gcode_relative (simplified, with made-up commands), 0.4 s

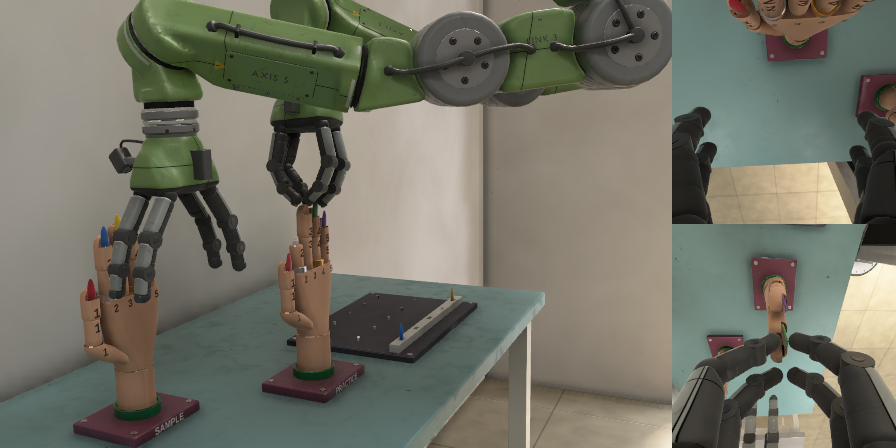R 410 221 1064, -10 19 -98, -99 -15 7, 6, tips 19 -10 146, 18 12 146, -18 10 147, -18 -9 147. L 424 449 1007, 0 0 -100, 0 -100 0, 126, tips 18 74 147, 18 -74 147, -18 -74 147, -18 74 147. Base. Camera -144 1014 1185, 53 -83 -16, -84 -54 -3

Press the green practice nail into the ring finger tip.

T1 G91 G1 X-1.1 Y0.1 Z8.1 A0.6 B-2.4 C0.0 S7.0
T1 M100 (thumb) 0.0 -2.1 0.0
T1 M100 (ring) 0.0 -1.2 0.0
